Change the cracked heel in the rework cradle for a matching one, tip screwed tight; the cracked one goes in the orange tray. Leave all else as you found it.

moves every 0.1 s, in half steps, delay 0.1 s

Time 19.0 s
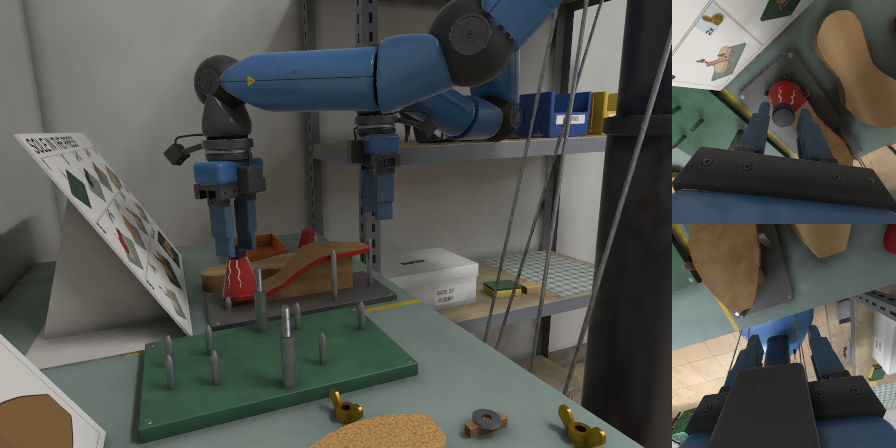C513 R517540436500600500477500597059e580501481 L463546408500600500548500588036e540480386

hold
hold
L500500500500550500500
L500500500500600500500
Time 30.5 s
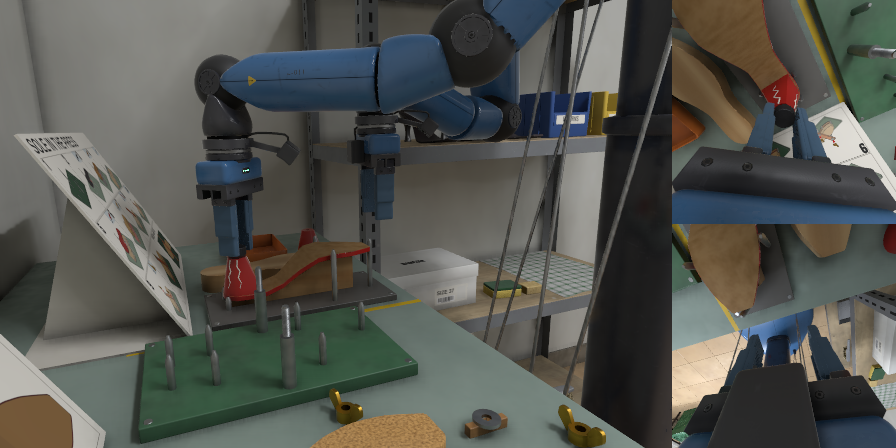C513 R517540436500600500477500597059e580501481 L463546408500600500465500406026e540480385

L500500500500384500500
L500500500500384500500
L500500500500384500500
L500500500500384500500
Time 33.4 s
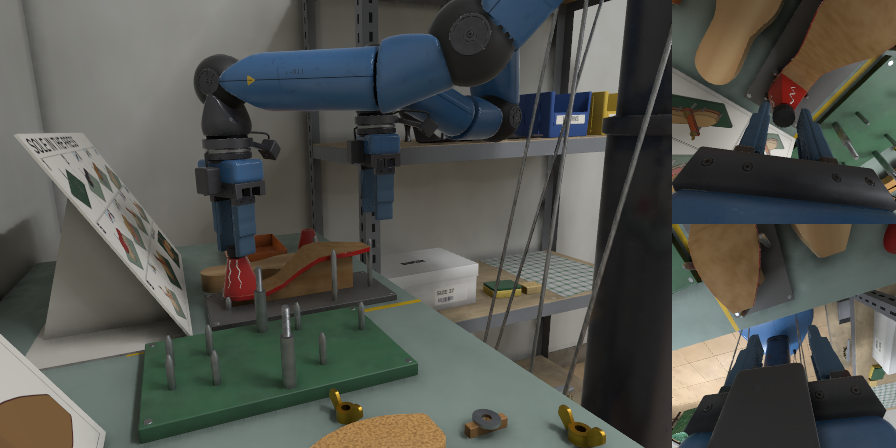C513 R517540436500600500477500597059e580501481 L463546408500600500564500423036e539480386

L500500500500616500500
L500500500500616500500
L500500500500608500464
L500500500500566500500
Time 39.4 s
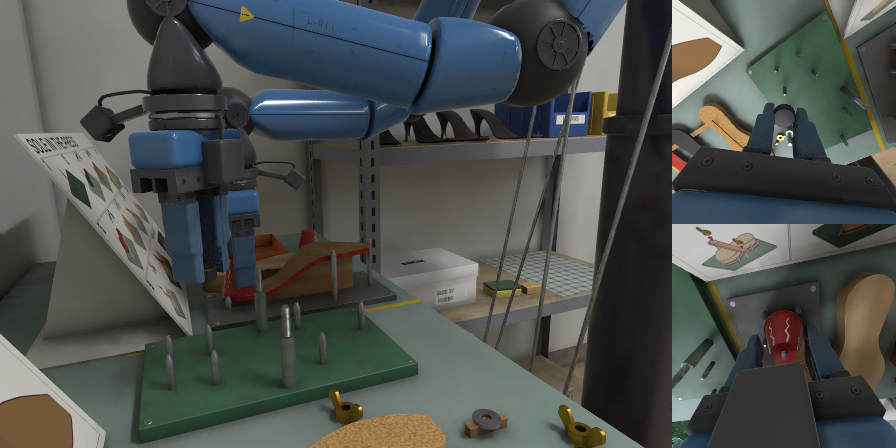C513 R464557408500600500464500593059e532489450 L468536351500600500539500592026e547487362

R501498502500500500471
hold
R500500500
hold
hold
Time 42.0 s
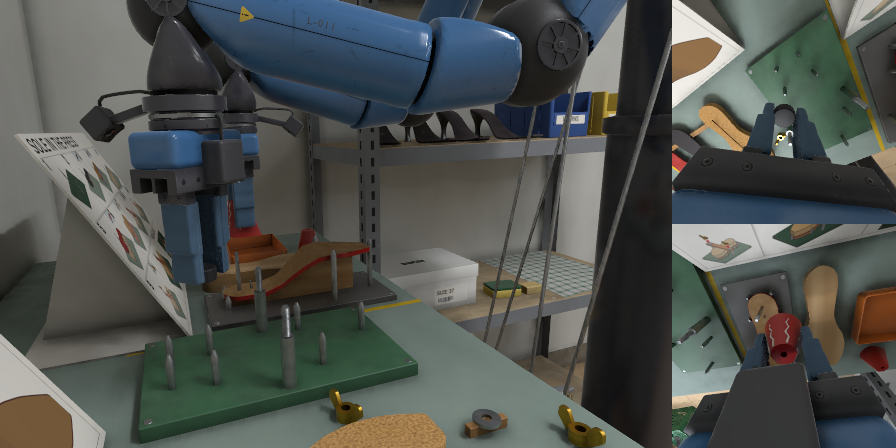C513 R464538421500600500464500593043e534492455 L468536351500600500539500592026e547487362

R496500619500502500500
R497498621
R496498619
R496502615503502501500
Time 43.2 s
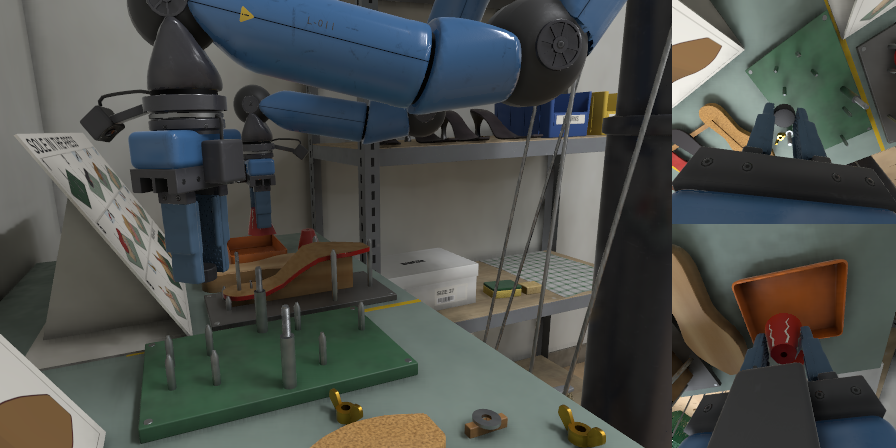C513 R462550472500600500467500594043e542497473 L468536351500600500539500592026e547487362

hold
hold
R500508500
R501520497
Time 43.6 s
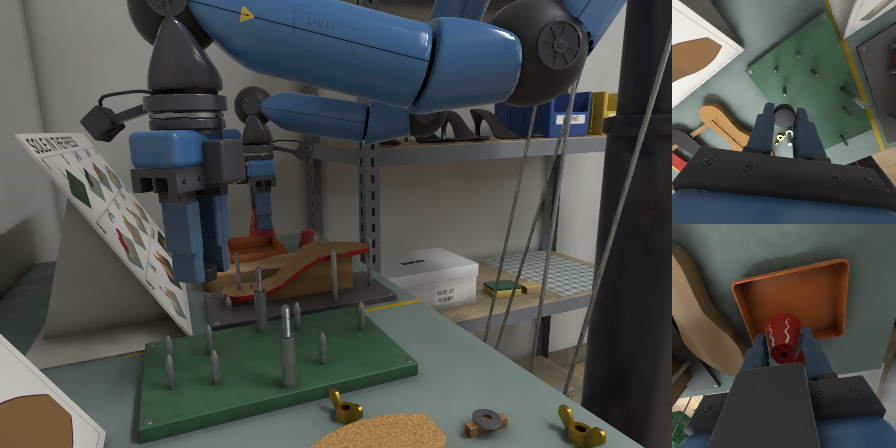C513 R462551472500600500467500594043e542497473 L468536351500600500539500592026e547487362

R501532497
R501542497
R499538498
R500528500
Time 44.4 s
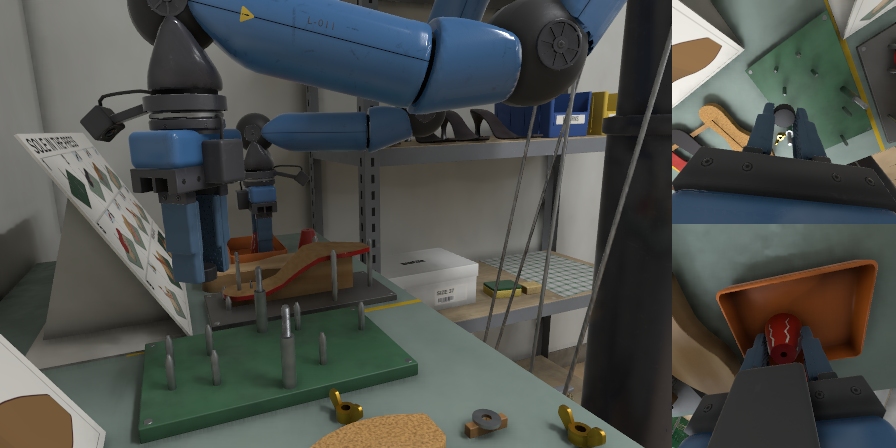C513 R462563471500600500467500594043e541497473 L468536351500600500539500592026e547487362

hold
hold
hold
hold
R501488502
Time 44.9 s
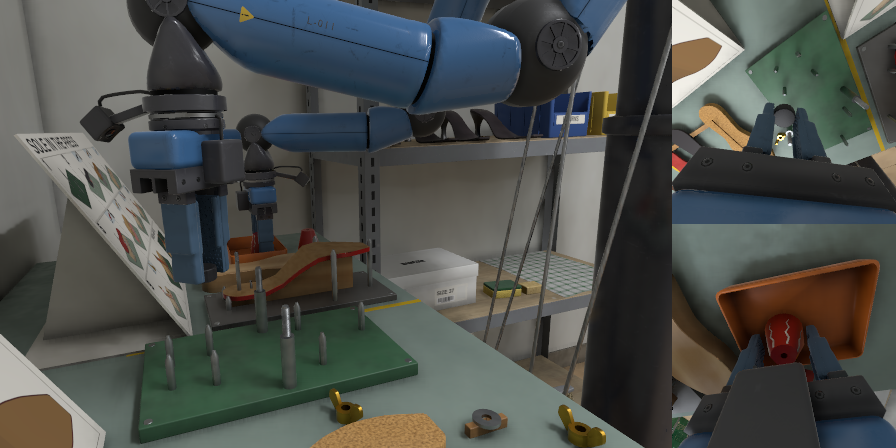C513 R462564471500600500467500594056e541497473 L468536351500600500539500592026e547487362

R500474500
R500454500
R500436500
R506422503500494500500
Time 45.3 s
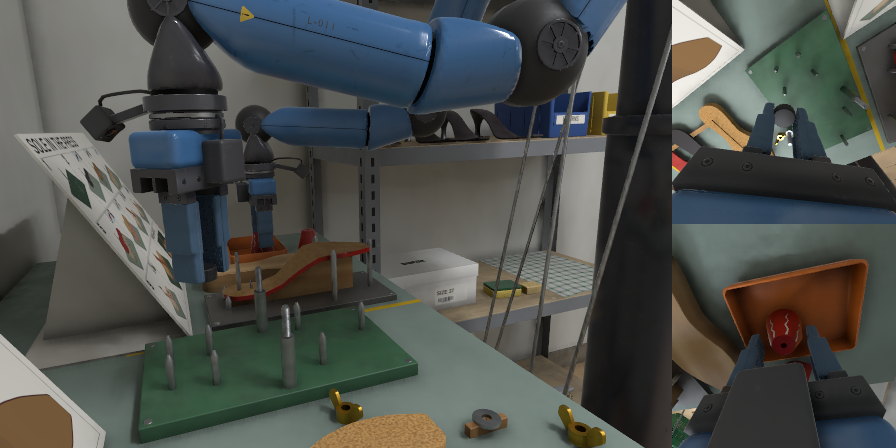C513 R462558471500600500467500594056e542497473 L468536351500600500539500592026e547487362

R511420508500484500500
R523440512499464498500
R536462519499444498500
R548482528500426500500
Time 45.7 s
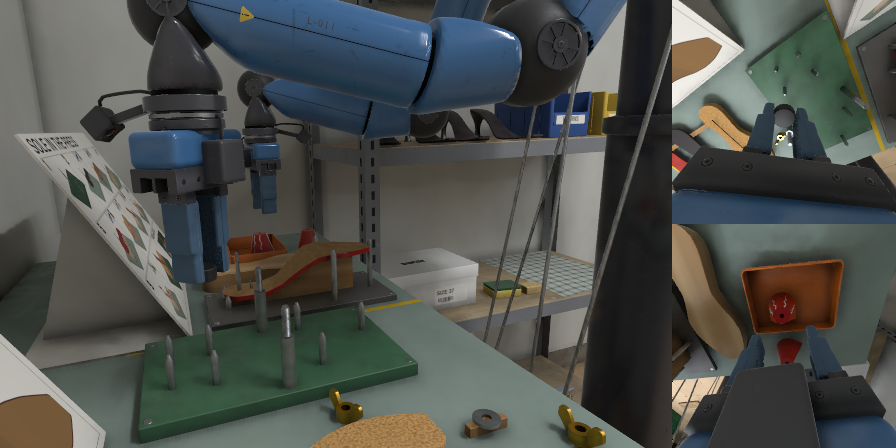C513 R464542473500600500453500589056e543497474 L468536351500600500539500592026e547487362

R557496532500416500500
R556500530500416500500
R550502527500422500500
R537516521502440499500
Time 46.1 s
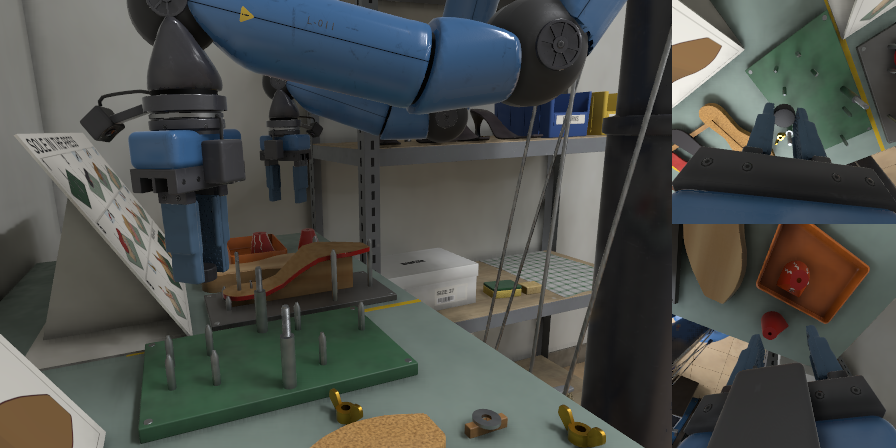C513 R476540479500600499411500546056e554500475 L468536351500600500539500592026e547487362

R524530514502460499500
R513532507500478500500
R506526503
R501514502
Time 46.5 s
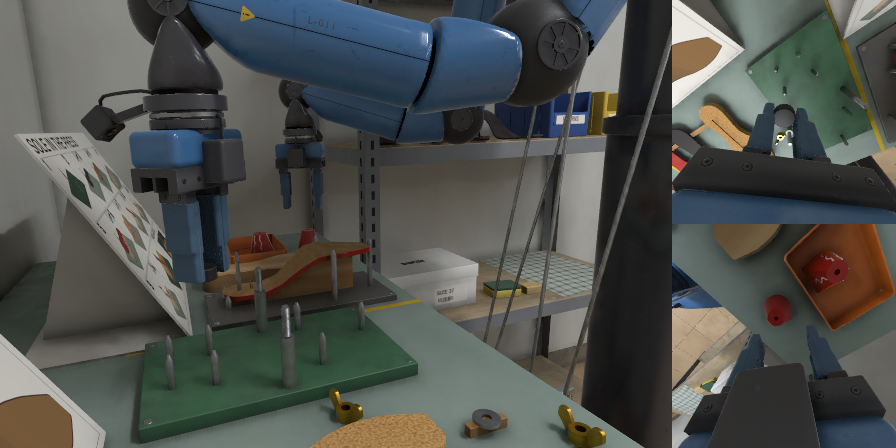C513 R482545482500600500401500514056e560501475 L468536351500600500539500592026e547487362

hold
hold
hold
hold
R503508496
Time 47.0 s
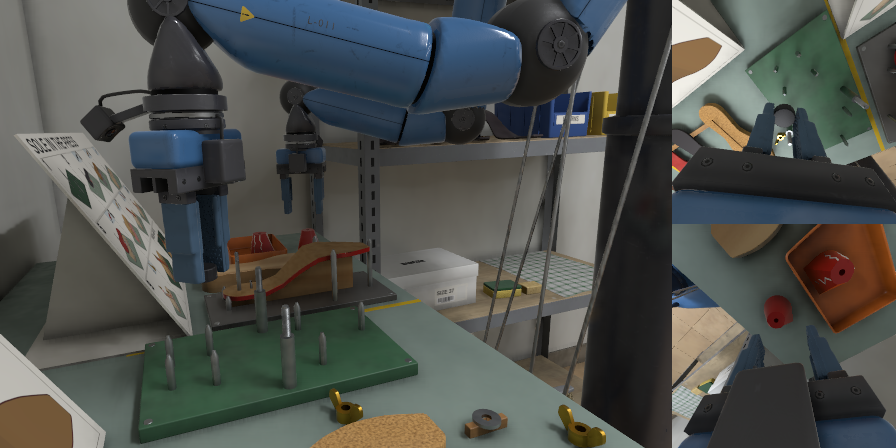C513 R482547483500600500401500514056e561501475 L468536351500600500539500592026e547487362

R508520493
R511536491
R511548491500502500500
R508552493
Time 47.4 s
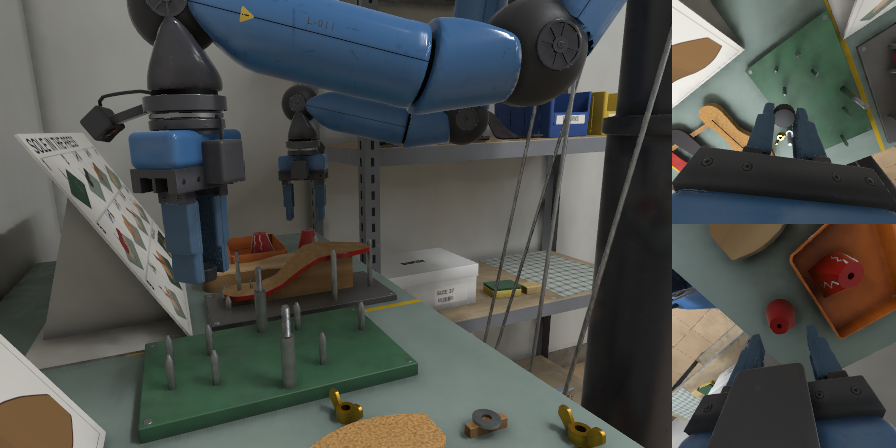C513 R483550482500600500401500514056e563501475 L468536351500600500539500592026e547487362

R503552498
R500540500
R500526500
R500512500
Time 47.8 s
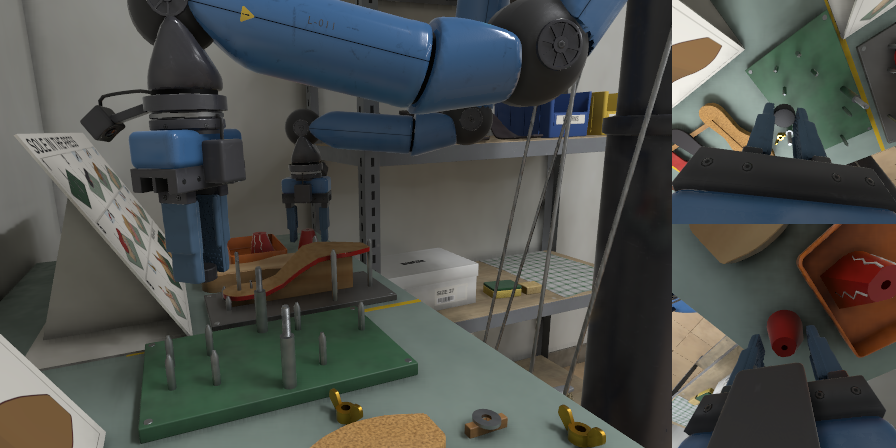C513 R485562481500600500401500515056e564501474 L468536351500600500539500592026e547487362

hold
hold
R500498500500500500474
hold
R500500500
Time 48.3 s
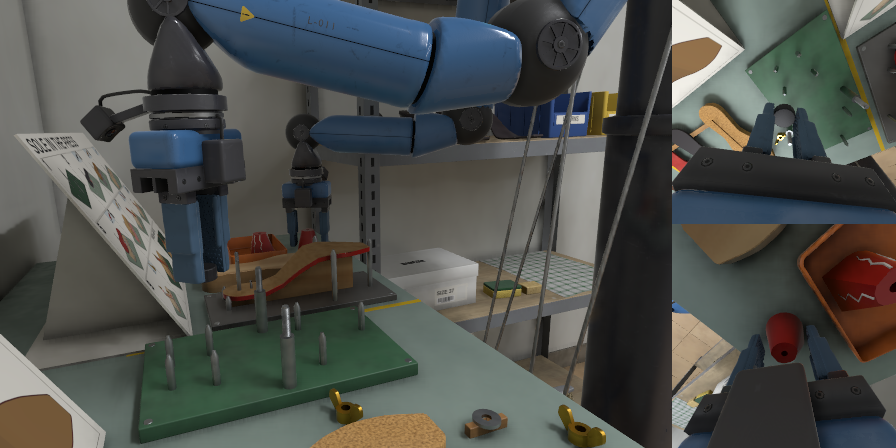C513 R485564481500600500401500515056e564501474 L468536351500600500539500592026e547487362

hold
hold
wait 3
R500490500
R500476500
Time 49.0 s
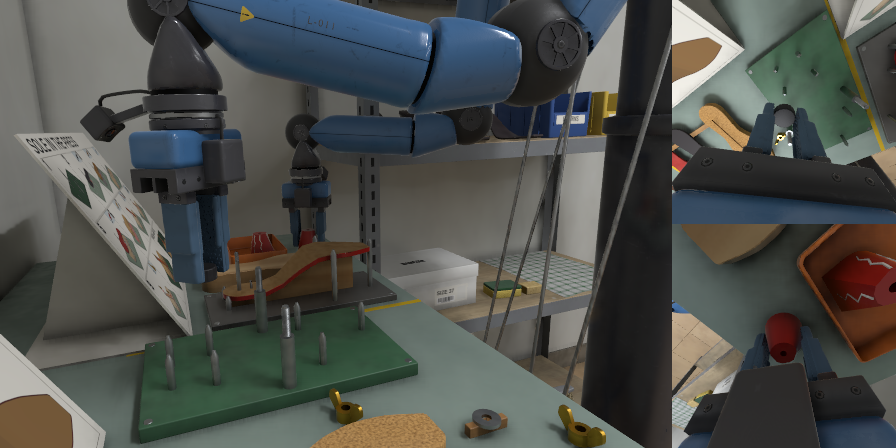C513 R484564481500600500401500515042e564501474 L468536351500600500539500592026e547487362

R500456500
R500436500
R500420500
R501416497
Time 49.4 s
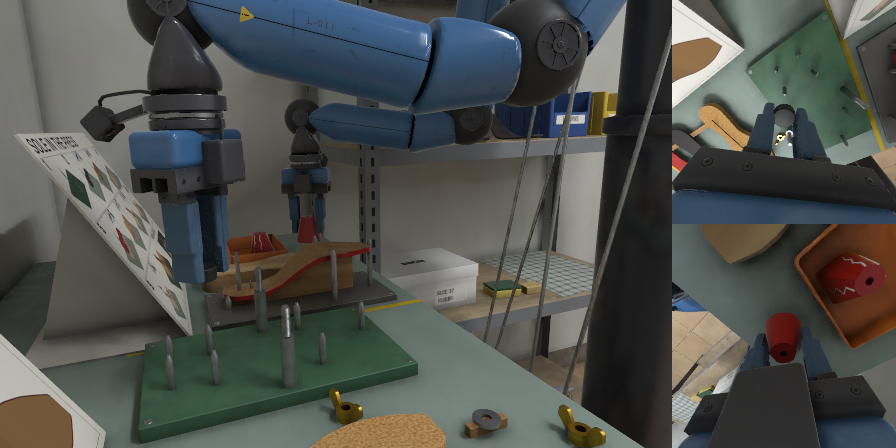C513 R484554481500600500401500515042e564501474 L468536351500600500539500592026e547487362

R495430487500506500500
R487450473500514500500
R480472452499524498500
R473490432499534498500
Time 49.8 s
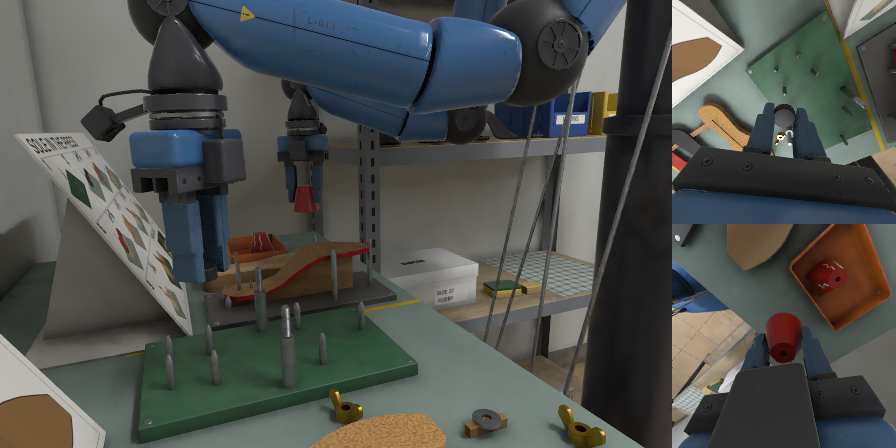C513 R484540479499600500402499518042e561501474 L468536351500600500539500592026e547487362

R468498422500540500500
R464500415500544500500
R464500412498546501500
R464500412498546501500
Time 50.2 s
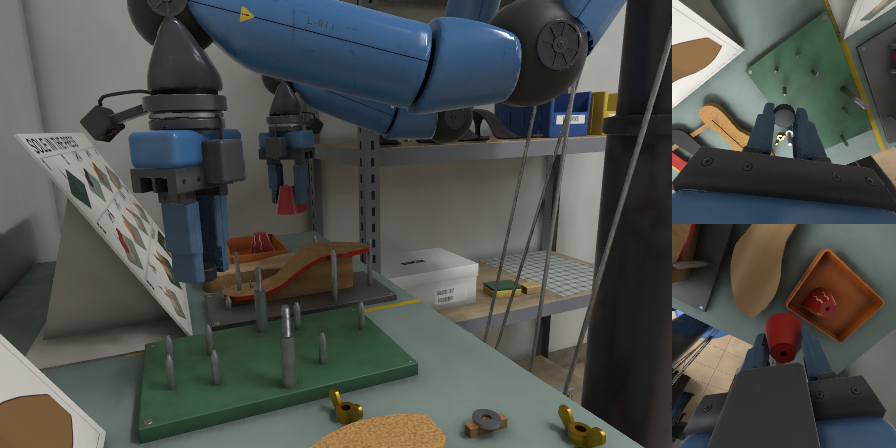C513 R476538461500600500412500548042e552500471 L468536351500600500539500592026e547487362

R464500412500544500500
R464498412500544500500
R464498412498544501500
R464498415498544501500
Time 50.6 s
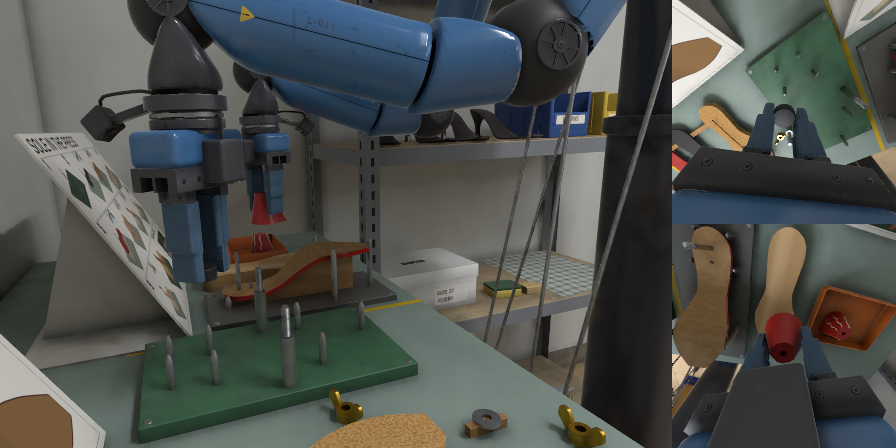C513 R468538441500600501434500575042e542497465 L468536351500600500539500592026e547487362

R470498425498538501500
R476498440498532501500
R485498460500522500500
R492498477500512500500
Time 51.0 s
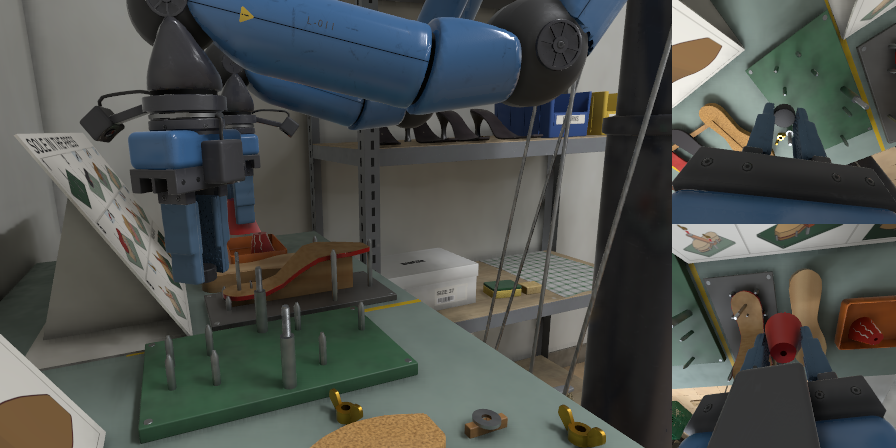C513 R461538424500600500459500591042e533492457 L468536351500600500539500592026e547487362

R497500490
R499498498498502501500
hold
hold
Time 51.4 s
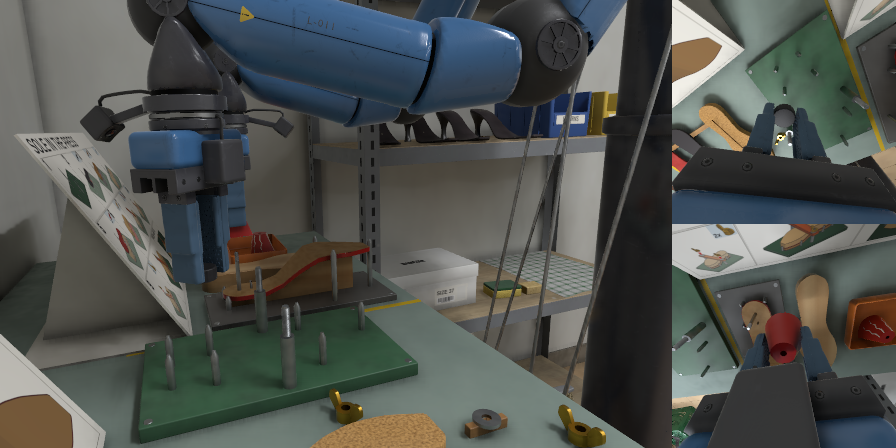C513 R460538421500600500464500593042e531491455 L468536351500600500539500592026e547487362

R504500491
R508502477
R514500460
R517500449500498500500
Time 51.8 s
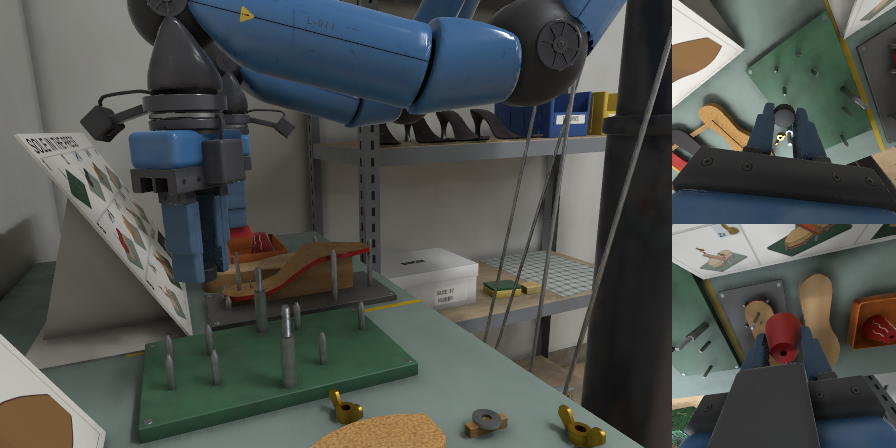C513 R461538419500600500464500593042e531490454 L468536351500600500539500592026e547487362

R516504454
R512508468
R507514484
R503518494
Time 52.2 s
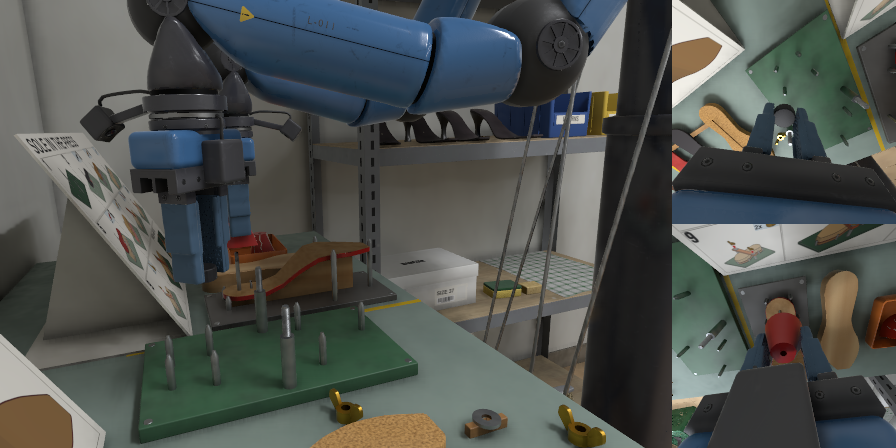C513 R464539409500600500463500593042e532490450 L468536351500600500539500592026e547487362

R502520499
R501520502
R500520500
R500516500
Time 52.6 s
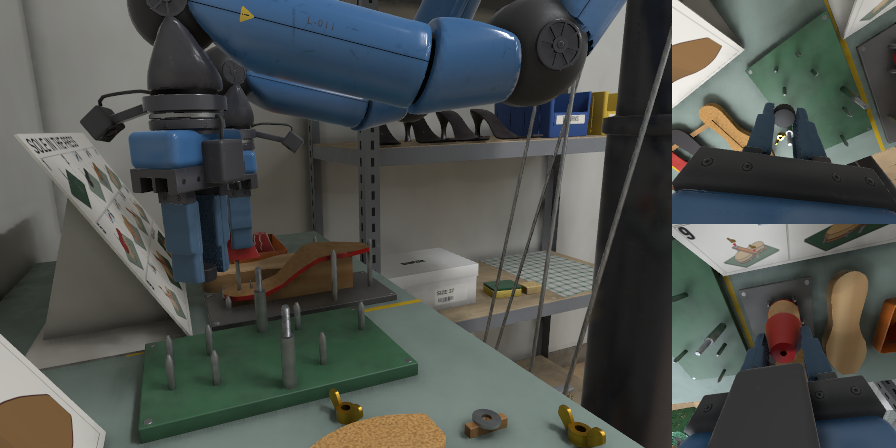C513 R464544408500600500463500593042e532490450 L468536351500600500539500592026e547487362

R500508500
hold
hold
hold
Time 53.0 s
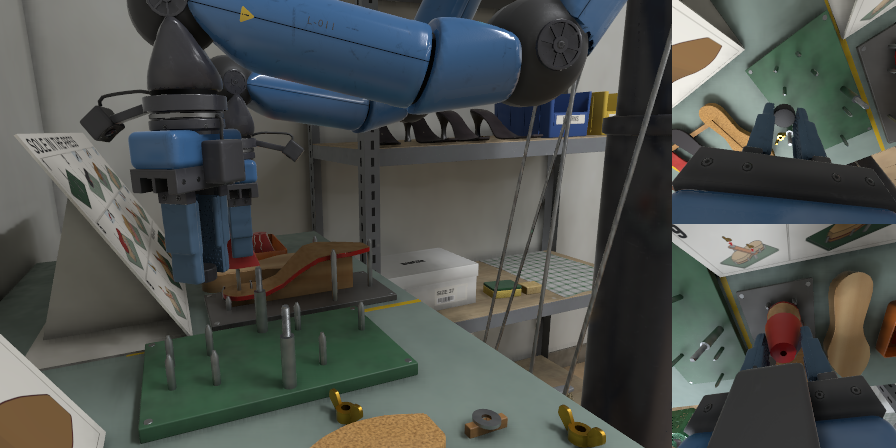C513 R464546408500600500463500593042e532490450 L468536351500600500539500592026e547487362

R502508499
R502520499
R500528500
R500534500
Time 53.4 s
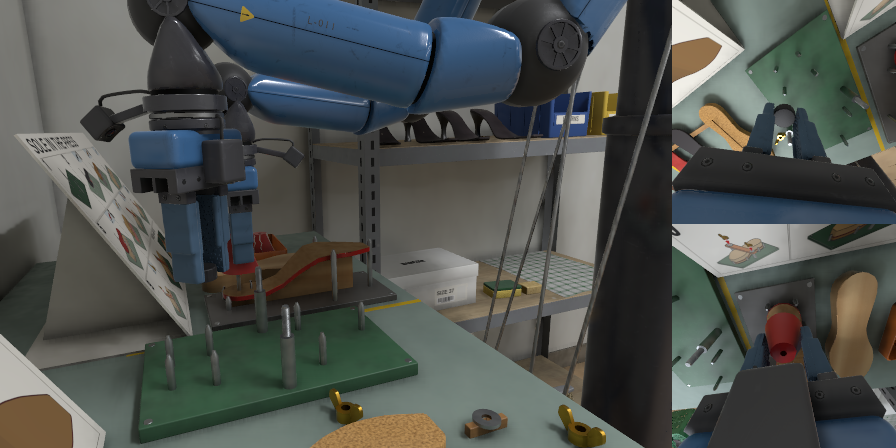C513 R464549408500600500463500593042e532490450 L468536351500600500539500592026e547487362

R500528500
R500520500
R501516502
R500512500
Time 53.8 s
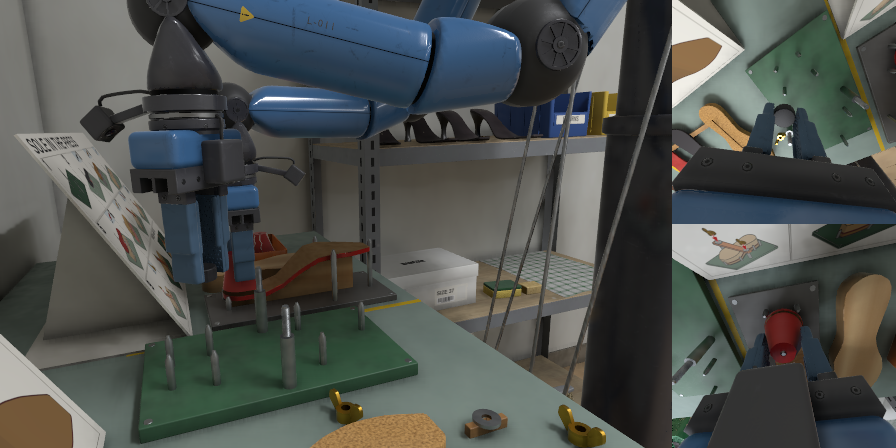C513 R464555408500600500463500593042e532490450 L468536351500600500539500592026e547487362

R500506500
hold
hold
R500502500500500500514
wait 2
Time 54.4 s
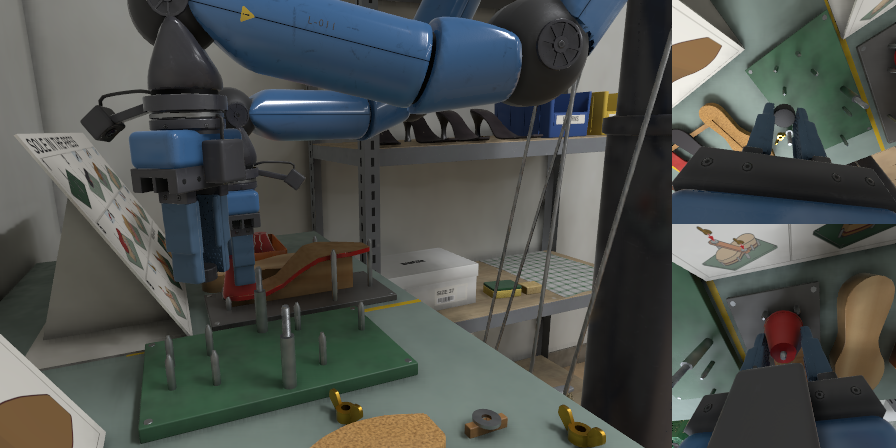C513 R464557408500600500463500593042e532489450 L468536351500600500539500592026e547487362

hold
R500500500
hold
hold
hold
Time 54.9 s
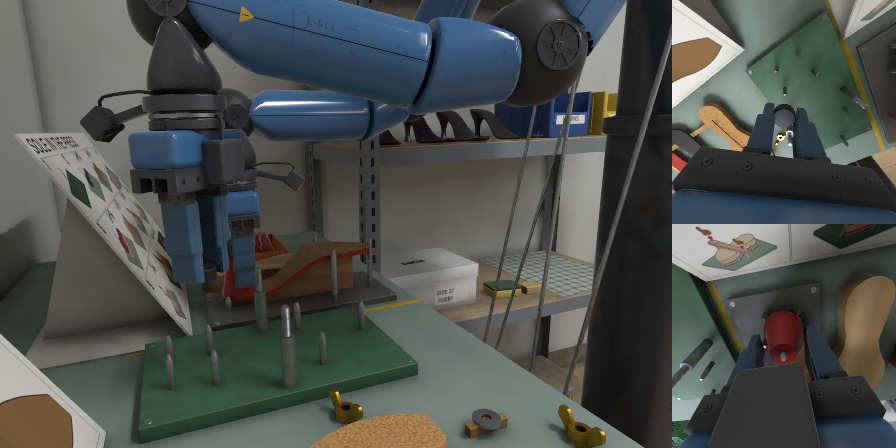C513 R464557408500600500463500593056e532489450 L468536351500600500539500592026e547487362

R500490500
R500476500
R500456500 L500500509
R501442502 L499500523
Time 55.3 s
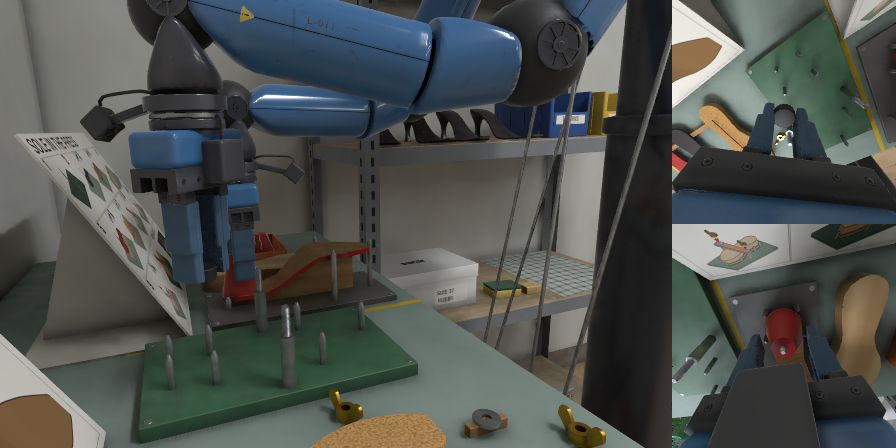C513 R464553408500600500463500593056e532490450 L468536351500600500539500592026e547487362

R498432505 L497498543500502500500
R493432513 L494498563500504500500
R480450530 L492498585500506500500
R468472550 L491500602500506500500
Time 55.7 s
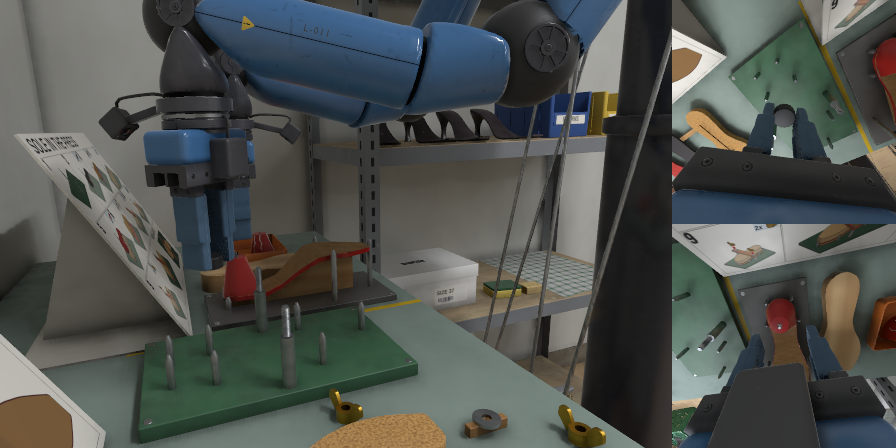C513 R463539410500600500463500593056e532490451 L467536362500600500541500591026e547487366

R455488571 L490500609502506499500
R443496587 L489500612502506499500
R440500593 L491498611500506500500
R438500594 L493498605501506502500
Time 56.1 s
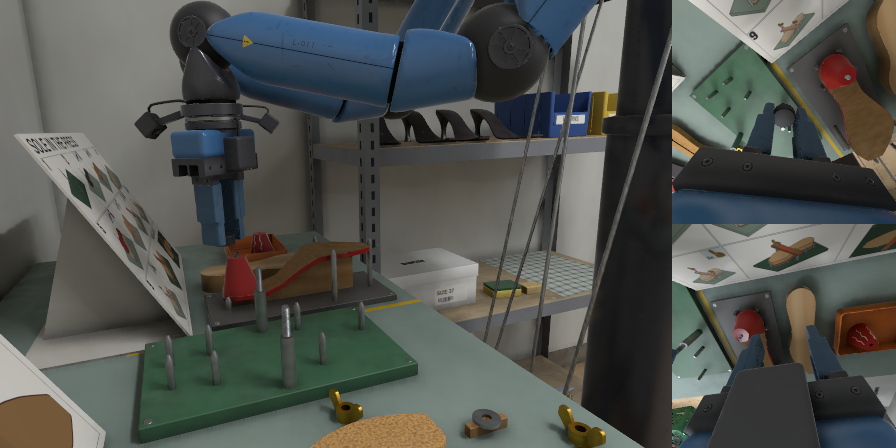C513 R452536427500600499463501593056e527488456 L465536387501600500545500589026e544485375

R440500593 L493498589501504502500
R444500589 L494500570500504500500
R453498575 L495500549
R462498558 L498498529
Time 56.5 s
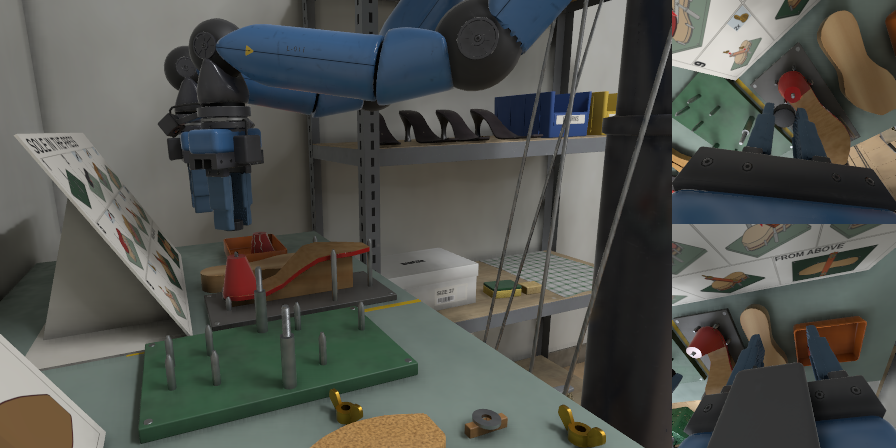C513 R439536448501600499463501593056e518484463 L464536405500600499548501588026e541482384

R474498540 L500498512
R485498522
R493498508
hold
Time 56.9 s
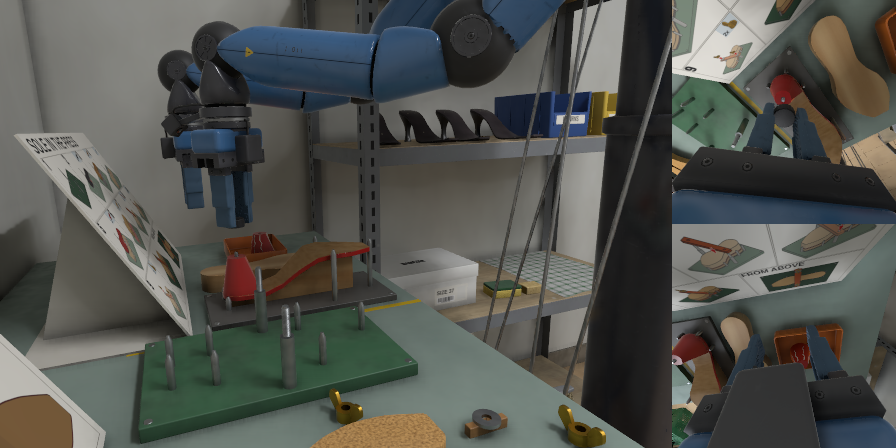C513 R434536455500600499463501593056e513481466 L463536408500600500548500588026e540481386

hold
hold
L500510500
L500522500
L499530498
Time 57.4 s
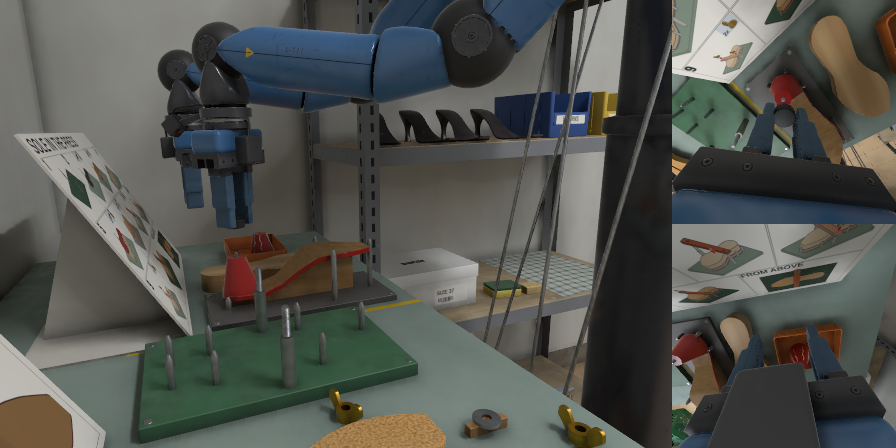C513 R434536455500600500463500593056e513481466 L463537408500600500548500588026e540481386

L499534498
L499528498
L500518500
L500514500
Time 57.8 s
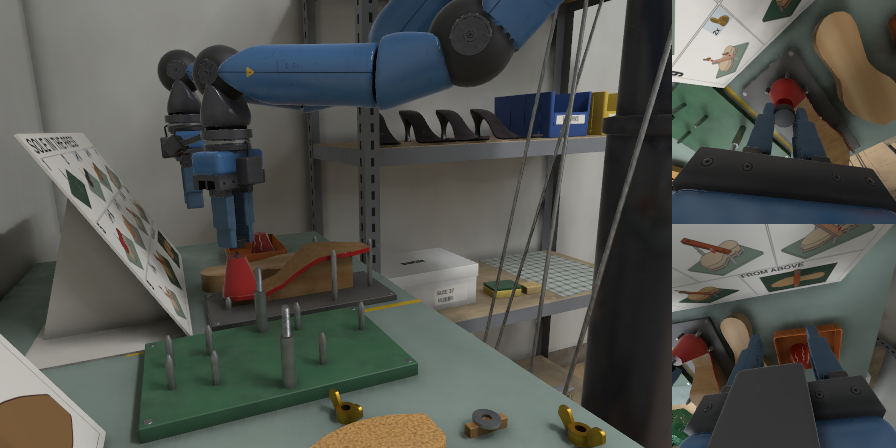C513 R434536455500600500463500593056e513481466 L463544408500600500548500588026e540480386

L503512501
L502506499
hold
hold
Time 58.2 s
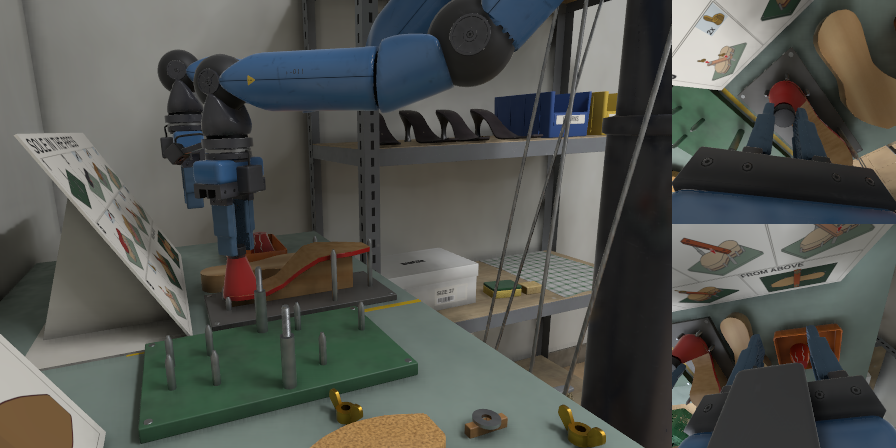C513 R434536455500600500463500593056e513481466 L463546408500600500548500588026e540480385

L500500500500550500500
L500502500500600500500
L500502500500616500500
L500502500500616500500
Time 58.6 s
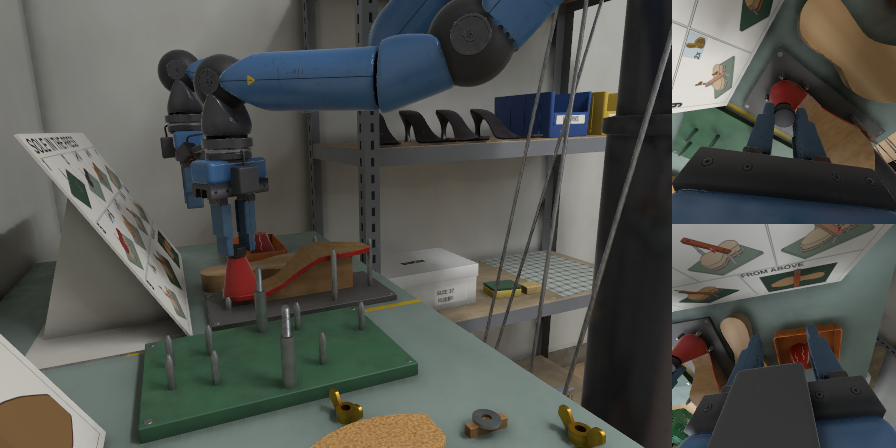C513 R434536455500600500463500593056e513481466 L463546408500600500577500564026e540480385

L500502500500616500500
L502502499500616500500
L502502499500616500500
L503502501500616500500
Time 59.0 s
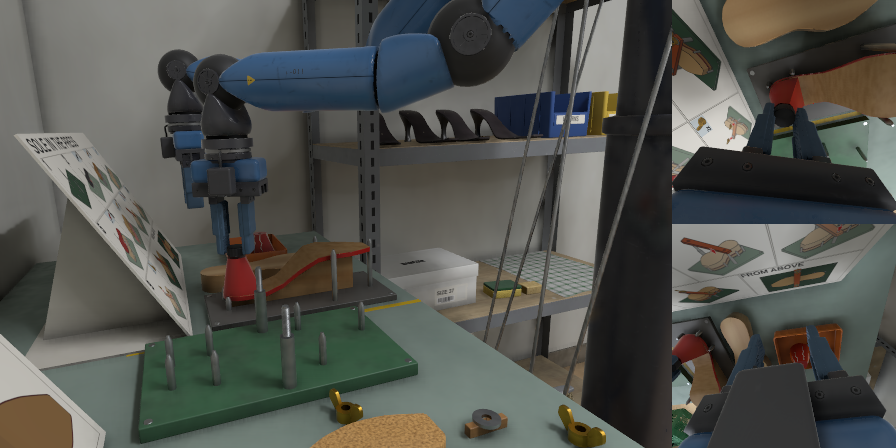C513 R434536455500600500463500593056e513481466 L463546407500600500598500479026e540480385

L503502501500618500500
L502502499500618500500
L502502499500616500500
L502502499500616500500
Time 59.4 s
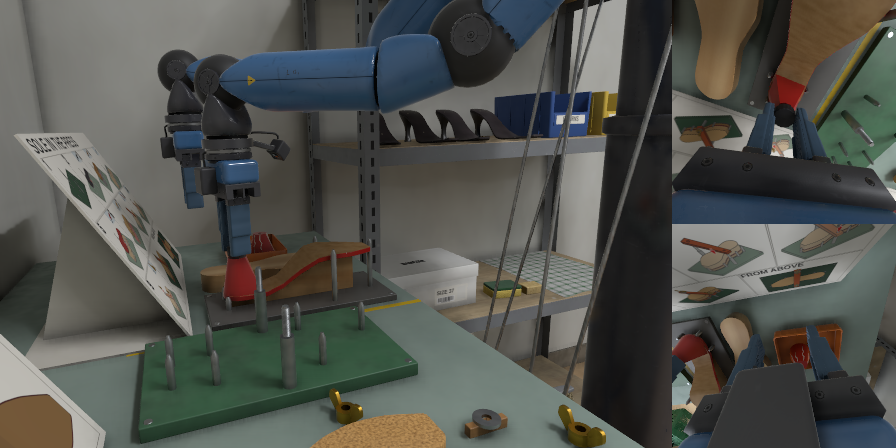C513 R434536455500600500463500593056e513481466 L463546408500600500545500410026e540480385

L502502499500616500500
L502502499500616500500
L502502499500616500500
L502502499498616501500
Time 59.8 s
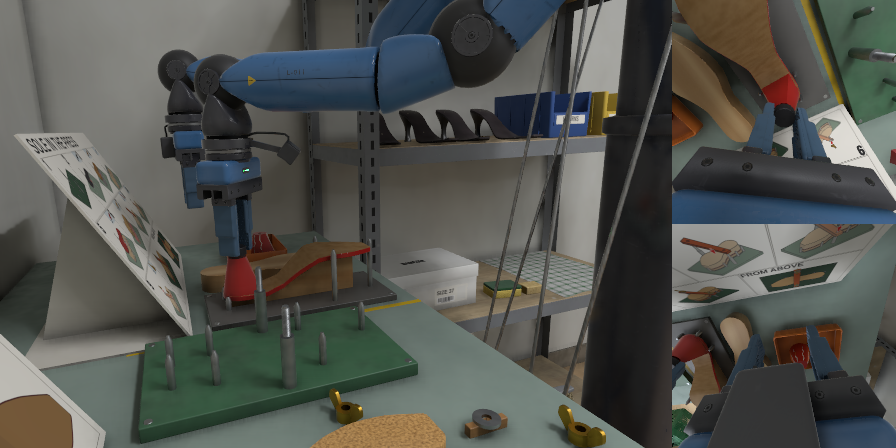C513 R434536455500600500463500593056e513481466 L463546408500600501458500409026e540481385

L502502499498618501500
L502502499499616498500
L502502499499616498500
L502502499500616500500
